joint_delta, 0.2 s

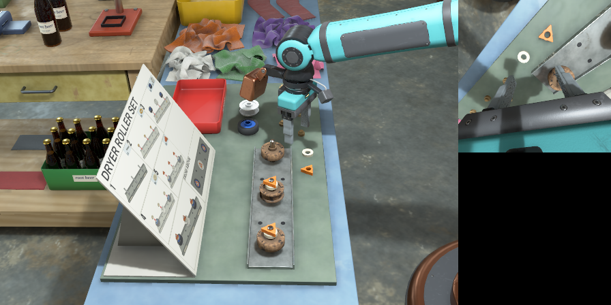R joints 8 -2 109 0 73 12, 615 -82 94, 0 0 -100, 34 94 0, 72. Camera 453 1031 882, 23 -76 -60, -97 -24 -7

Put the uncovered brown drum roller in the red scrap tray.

R471535449501517529500
